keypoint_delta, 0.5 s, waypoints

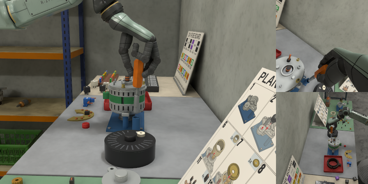R 2 127 747, 0 100 0, 100 0 -3, 19, tips 20 38 148, 30 74 150, 8 77 149, -14 52 68. Base. Camera 323, 0 25 97, 100 -2 0

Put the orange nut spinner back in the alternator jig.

R500507498516500499487500501t500522493i498490497m499489496r500500500 B500500500
